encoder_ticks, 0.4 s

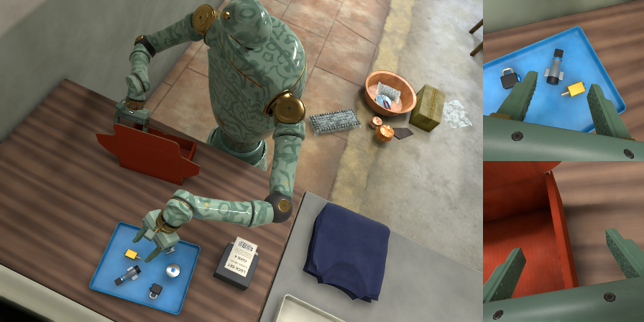R joints 51 36 -50 120 70 -91 50, 517 -93 74, 47 40 -79, 63 -77 -1, 95. L joints 81 51 -63 90 77 -83 62, 679 332 168, 63 2 -77, 2 -100 -1, 60. Torso joints 261. Base. Camera 746 609 1226, -41 -30 -86, -80 58 18
2625,2459,1483,3410,2844,1014,2612,95,2974,2624,1331,3067,2929,1108,2748,60,261,0,0,2048

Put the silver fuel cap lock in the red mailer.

2619,2452,1480,3395,2831,1028,2598,89,2974,2624,1331,3067,2929,1109,2748,60,261,0,0,2048
